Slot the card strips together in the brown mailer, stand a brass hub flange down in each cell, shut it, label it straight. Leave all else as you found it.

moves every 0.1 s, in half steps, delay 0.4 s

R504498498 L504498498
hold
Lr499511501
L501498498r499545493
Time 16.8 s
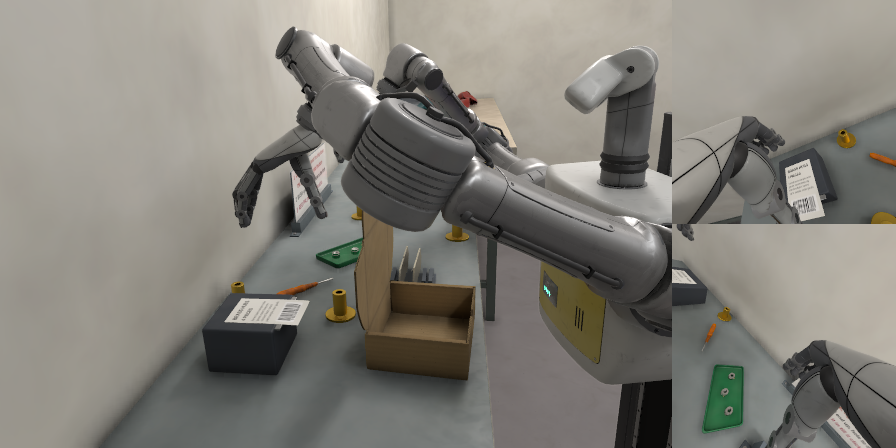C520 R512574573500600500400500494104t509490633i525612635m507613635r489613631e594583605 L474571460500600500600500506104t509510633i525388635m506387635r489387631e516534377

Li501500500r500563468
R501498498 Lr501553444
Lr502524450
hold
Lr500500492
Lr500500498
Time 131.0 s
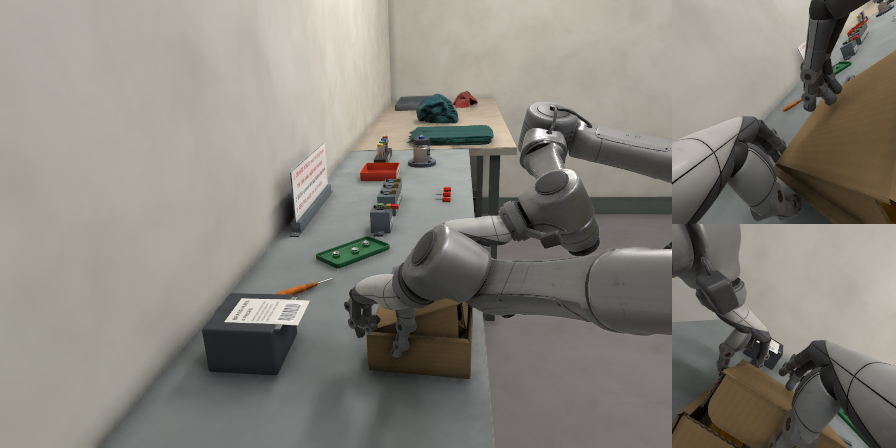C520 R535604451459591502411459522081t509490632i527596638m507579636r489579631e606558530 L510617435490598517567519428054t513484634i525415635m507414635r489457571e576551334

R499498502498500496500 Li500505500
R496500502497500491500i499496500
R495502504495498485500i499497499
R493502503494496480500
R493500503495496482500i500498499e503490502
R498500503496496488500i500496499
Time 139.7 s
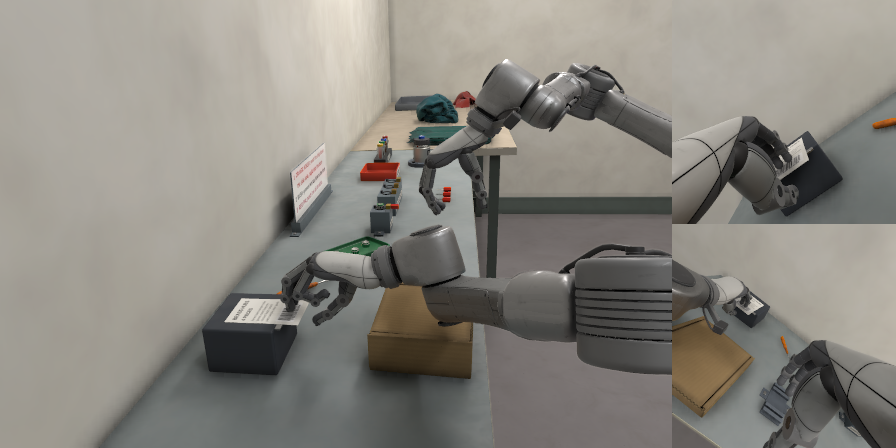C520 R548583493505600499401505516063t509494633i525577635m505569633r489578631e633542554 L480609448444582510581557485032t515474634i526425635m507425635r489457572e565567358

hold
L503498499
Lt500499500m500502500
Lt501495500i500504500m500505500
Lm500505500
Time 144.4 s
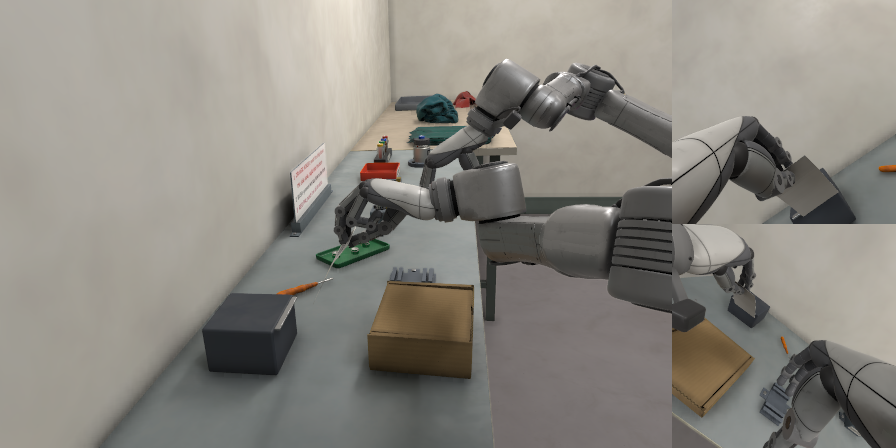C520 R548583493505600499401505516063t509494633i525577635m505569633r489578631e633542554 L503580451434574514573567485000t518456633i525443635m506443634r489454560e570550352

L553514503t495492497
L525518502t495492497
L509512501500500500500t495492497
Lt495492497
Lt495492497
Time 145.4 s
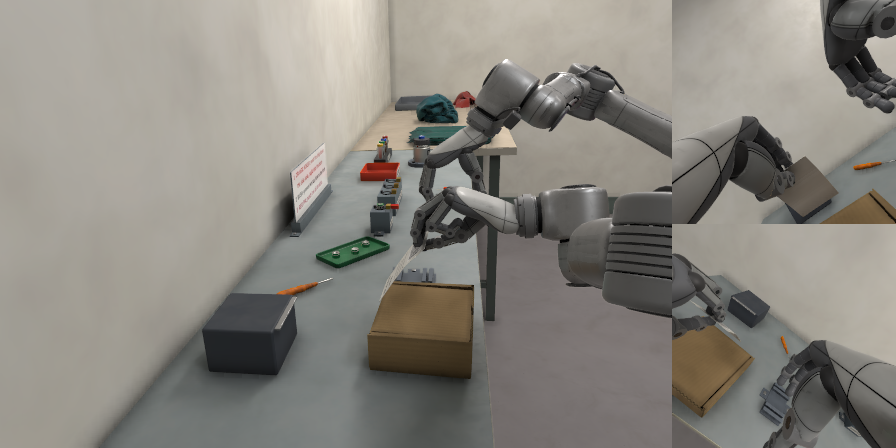C520 R548583493505600499401505516063t509494633i525577635m505569633r489578631e633542554 L530585453428567518565574484000t518456633i525444635m506443634r489454560e569552354

L507528497t495492497e494518501
L512532496t495491497e493518503
L519534496t495491497e492520505
L525534495t495492497e491526506
L526534493t495492497e493524507
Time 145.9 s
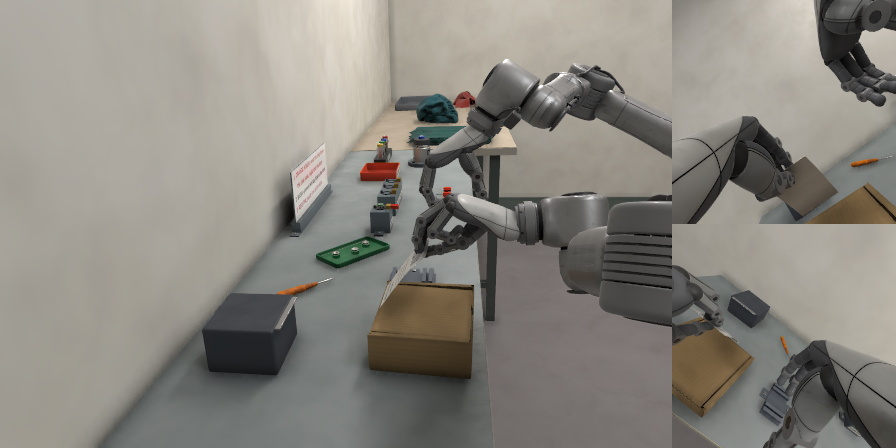C520 R548583493505600499401505516063t509494633i525577635m505569633r489578631e633542554 L530588453428567518565574484000t518456633i525444635m506443634r489454560e569554354

L527536491t495492497e493524507
L526536493t495492497e493524507
L525538495t495491497e492528509
L522538495t495491497e492530509
L518532495t495492497e495524511
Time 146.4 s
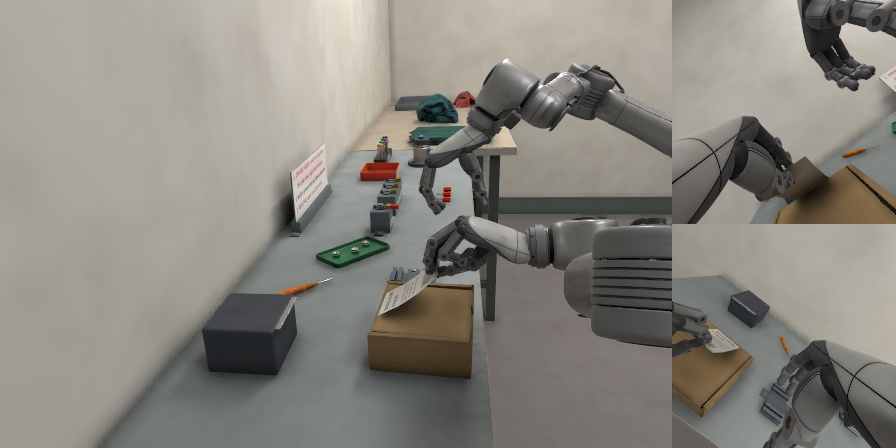C520 R548583493505600499401505516063t509494633i525577635m505569633r489578631e633542554 L535598452428567518565574483000t518456633i525444635m506443634r489454560e567559356

L512524496t495492497
L507512497t495492497
Lt495491497
L504498498t495491497
Lt495491497
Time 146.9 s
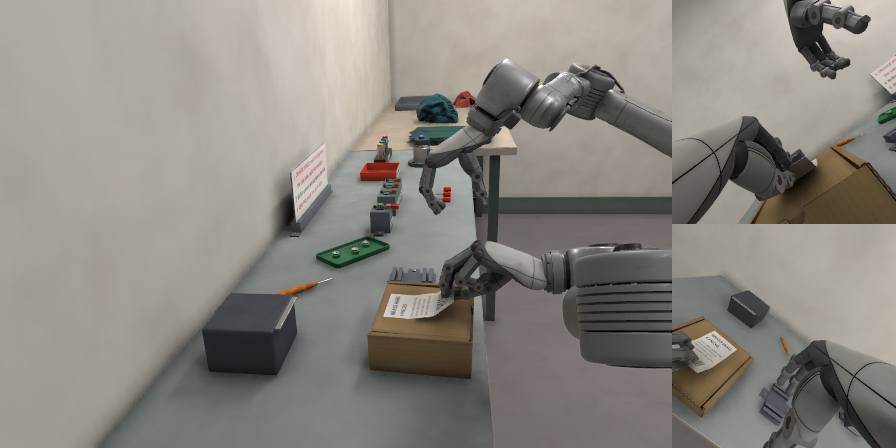C520 R548583493505600499401505516063t509494633i525577635m505569633r489578631e633542554 L541607450428567518565574483000t518456633i525443635m506443634r489454560e565566358

Lt496493498i499505498m500503499
L498492499t499498499i500502499m500501499
L494486501t500501500i500499500m500499500
L492482505
L490484505501500498500t500501500i500499500m500499500
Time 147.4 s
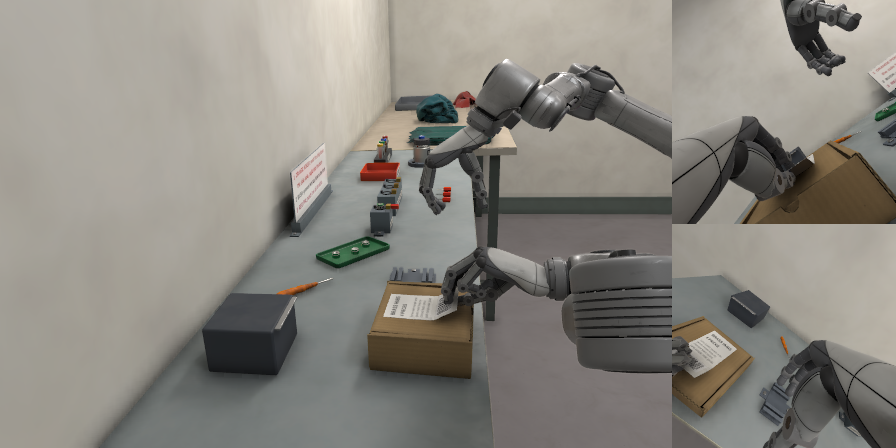C520 R548583493505600499401505516063t509494633i525577635m505569633r489578631e633542554 L541609450428567518565574483000t517456633i525443635m506443634r489454560e565567359

L490490505497500486500t500501500i500498500m500498500
L492494502493500474500t500503500i500496500m500497500e507472485
L494496501492500469500t499508500i500491500m500493501r500501503
L494498501493500467500t498514500i500489500m500489501r500502506
L494500501493500467500t497518500i500487501m500487501r500503507e509472489
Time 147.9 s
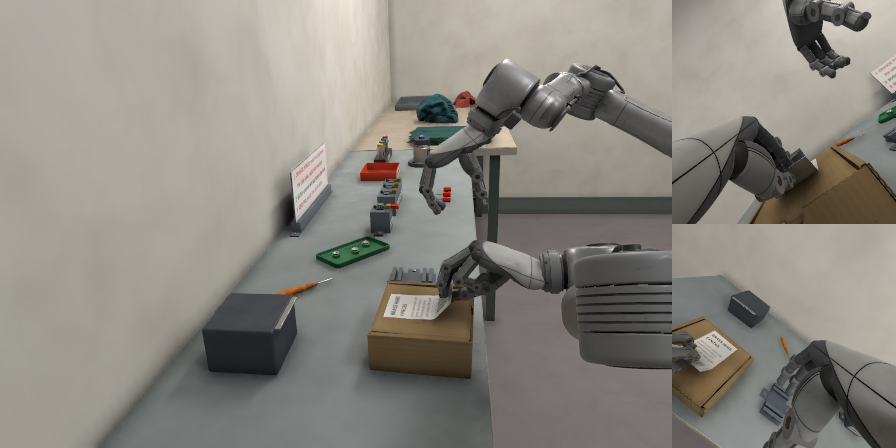C520 R548583493505600499401505516063t509494633i525577635m505569633r489578631e633542554 L539607451428567518565574484000t517458634i525442635m506442634r489454560e565566358

L494502498491500466500t497518500i500490501m500489501r500501506
L492502497491500466500t498514499r500500505
L493500496493500467500t499509499r500500503
L493500496493500467500t499505500
L495502497491500466500t499503501r500500501e507476504
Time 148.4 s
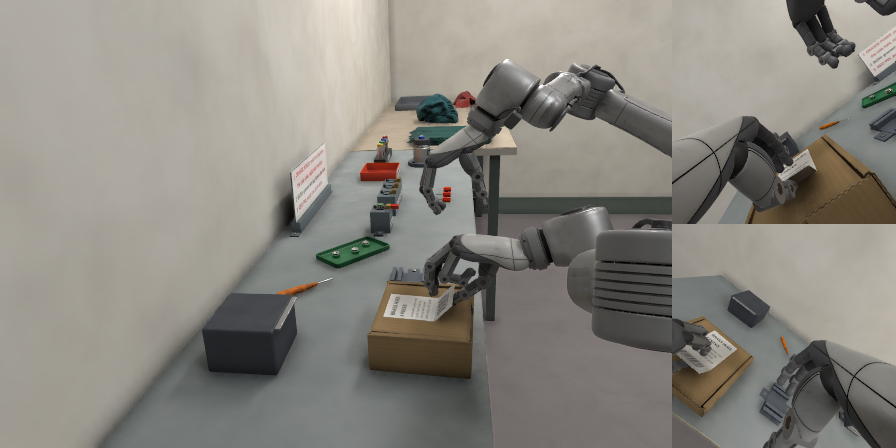C520 R548583493505600499401505516063t509494633i525577635m505569633r489578631e633542554 L538607452450586513583552479024t515471633i525430635m506430635r489456566e567558355

L495504497491500466500t500501501
L495502497492500469500t500499501
L493504496492500469500t500497501
L493506496490500467500t501496501
L495504497494500472500t501496501
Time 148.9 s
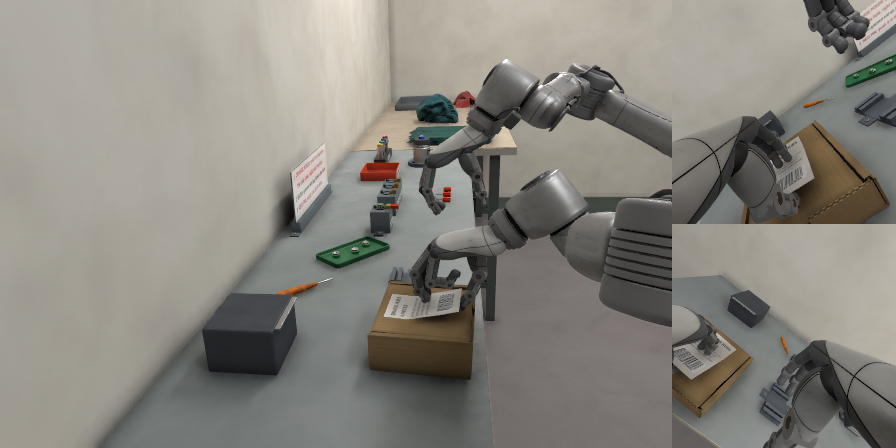C520 R548583493505600499401505516063t509494633i525577635m505569633r489578631e633542554 L537609452480598505595521476042t513483633i525424636m506424635r489457571e569552354

L498502496496500481500t501497500
Lt500495499i500503499m500502499
L500506496498500496500t501492498i500506499m500504499r500500497
Lt500493499i500505499
Lt500494499r500500497
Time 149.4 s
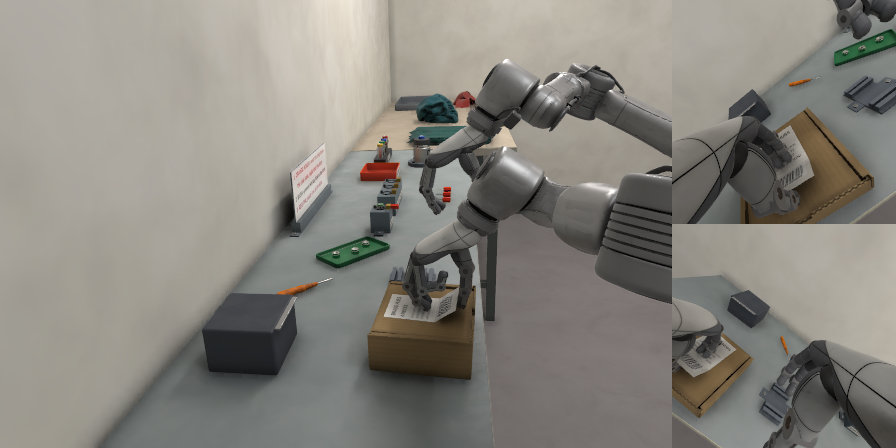C520 R548583493505600499401505516063t509494633i525577635m505569633r489578631e633542554 L537610452509600498597491476039t514479635i525424636m506424635r489456571e570549357

Lt500496500r500500497
L504502498499500502500t499500500i500497501m500497501r500500499
L509502497500500504500t498507500i500489501m500489501r500500502
L513502494t498514500i500482501m500483501r500500504e502496497
L519502493500500504500t497517500i501481500m501483500r500500504
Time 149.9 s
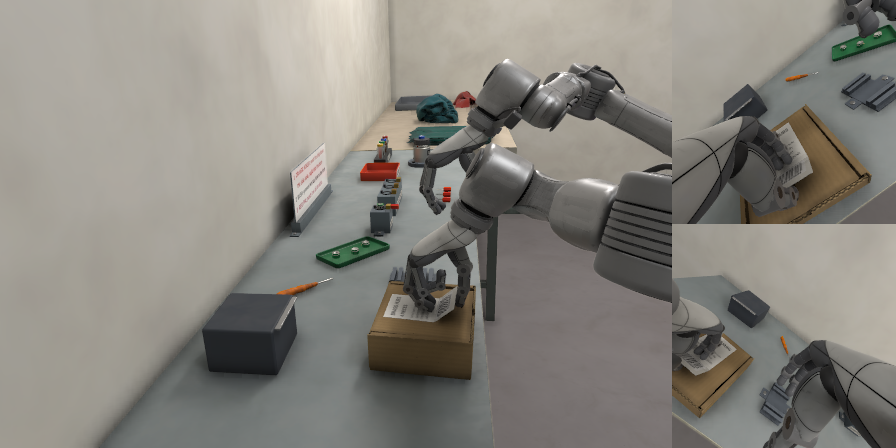C520 R548583493505600499401505516063t509494633i525577635m505569633r489578631e633542554 L537611451514599497596486476030t514475634i525429635m506428634r489456568e570549357

L524502492t497520500i501480500m501484500
L527504491501498503500t499507500i501485500m501489500
L531504492t500501500i500490500
L535506489
L541506488m500501501
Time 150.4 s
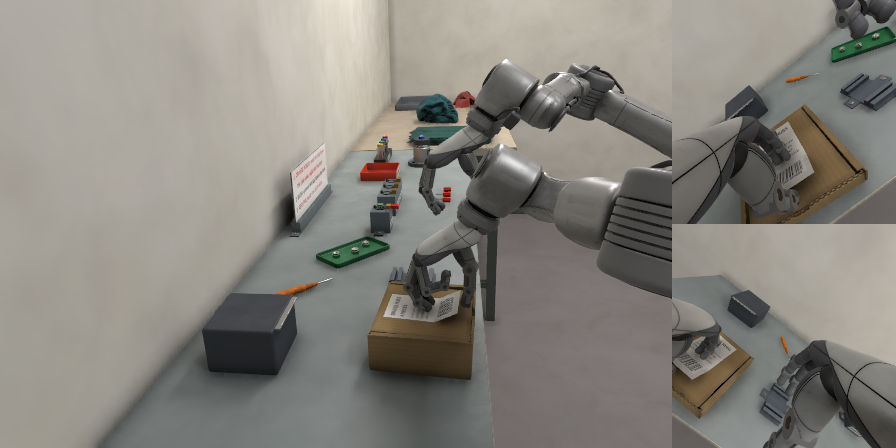C520 R548583493505600499401505516063t509494633i525577635m505569633r489578631e633542554 L539610451511599498596489476051t513484634i525417635m506415635r489456571e570547356

L541506488i500503500m500503501
L535510489i500506500m499511501
L524512492i500507501m499511501
Lm499509501
Lm500508501
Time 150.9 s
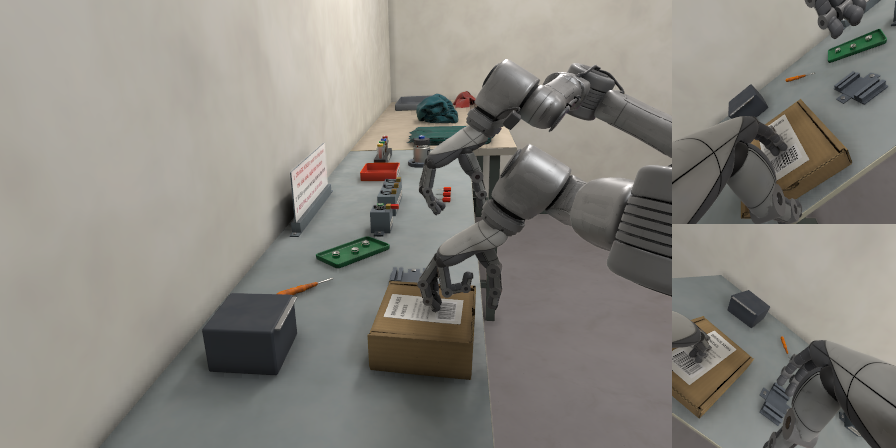C520 R548583493505600499401505516063t509494633i525577635m505569633r489578631e633542554 L547610449509600499597491477075t512490634i526401635m508397635r489456572e571547353

L498508499i500502500m500506500
L491504499
L472502503e496502509
L451502509m500498500e494506517
L439502513m500496500e491510521
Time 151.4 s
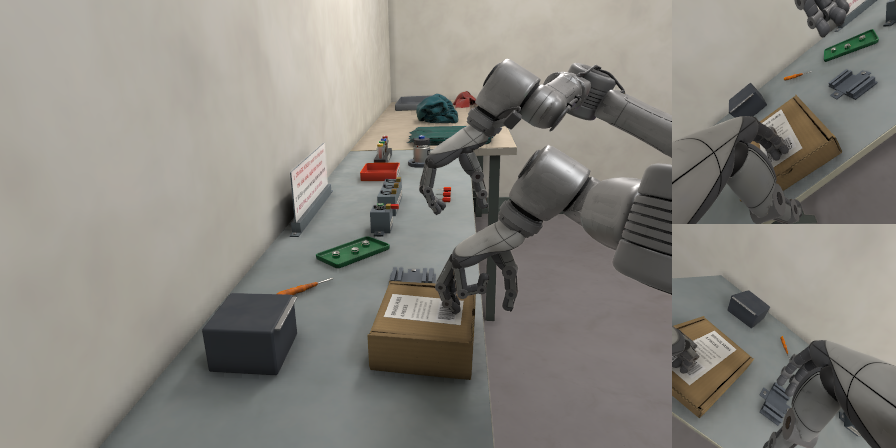C520 R548583493505600499401505516063t509494633i525577635m505569633r489578631e633542554 L552611448508600499597492476065t512490634i526407636m507410635r489456572e572546352

L439502513i500496500
L437502512i500495500m500497500
L436502514i500495500m500497500
L440496511i500495500
L447488509
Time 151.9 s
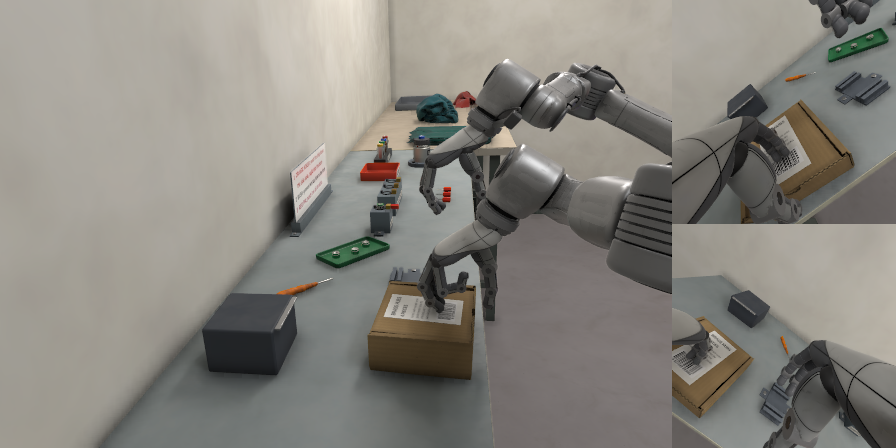C520 R548583493505600499401505516063t509494633i525577635m505569633r489578631e633542554 L543610450510599498597490476061t512489634i525413635m507412635r489456572e571547355

L465480506
L483472504i500501500m500501500
L497478501i500502500
hold
hold
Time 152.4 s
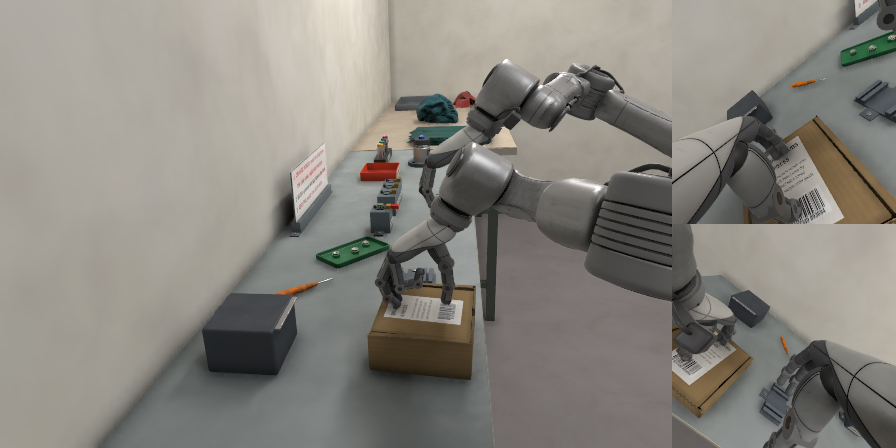C520 R548583493505600499401505516063t509494633i525577635m505569633r489578631e633542554 L527609454511599498597489477066t512489634i525407635m507408635r489456572e569549361

hold
hold
L504494493
L508486484
L514474471e511482476
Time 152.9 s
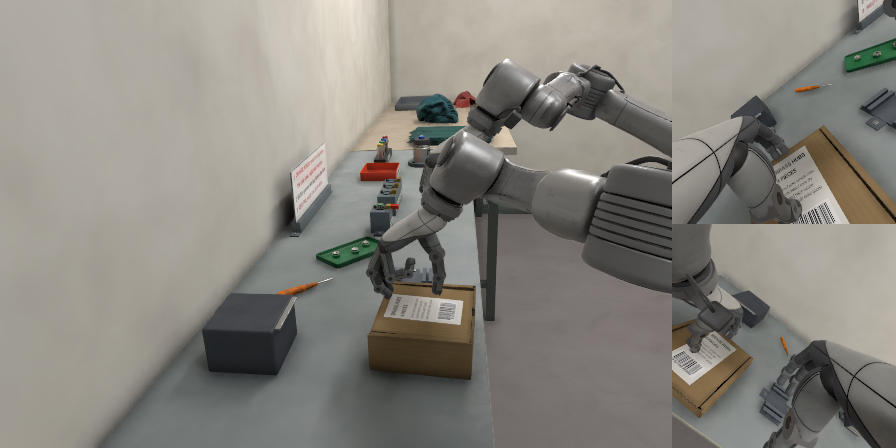C520 R548583493505600499401505516063t509494633i525577635m505569633r489578631e633542554 L525605454510599498597490477065t512489634i525409635m507409635r489456572e569548362

L520462458
L527450444
L532444435
L533440431
L533438431
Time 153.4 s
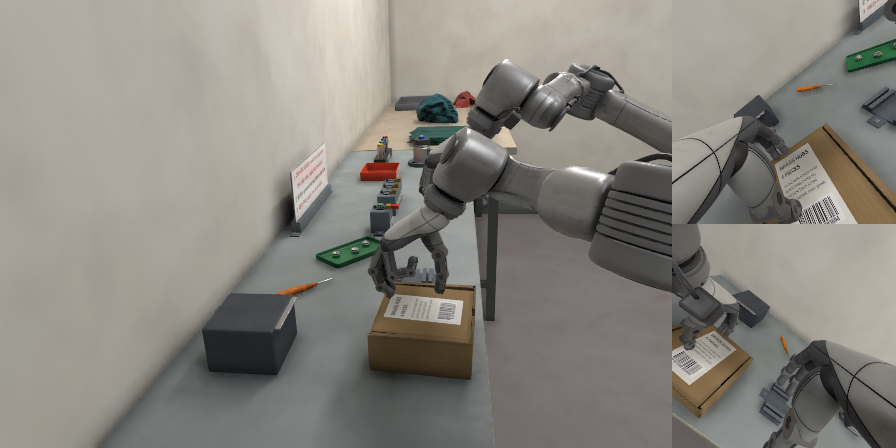C520 R548583493505600499401505516063t509494633i525577635m505569633r489578631e633542554 L526603451510600498597490477065t512490634i525409635m507409635r489456572e570546359

L533440431
L533440433
L531448441
L526456452e530482465
L516470468
